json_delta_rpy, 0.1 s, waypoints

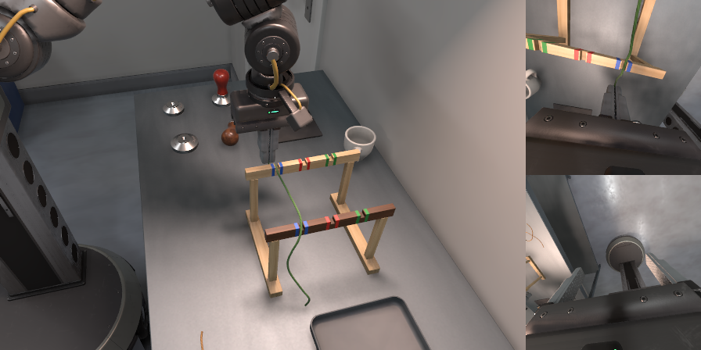R 451 71 1219, 0 0 -100, 0 -100 0, 110. L 243 628 976, 0 0 -100, 0 -100 0, 1. Camera 725 486 1439, -67 19 -71, 25 97 1

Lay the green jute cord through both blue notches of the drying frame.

{"right": {"position": {"x": 0.1, "y": -0.1, "z": -0.1}}, "left": {"position": {"x": -8.7, "y": 0.5, "z": -30.5}, "rotation": {"roll": -0.2, "pitch": -0.1, "yaw": -0.3}, "grip": 0.00}}
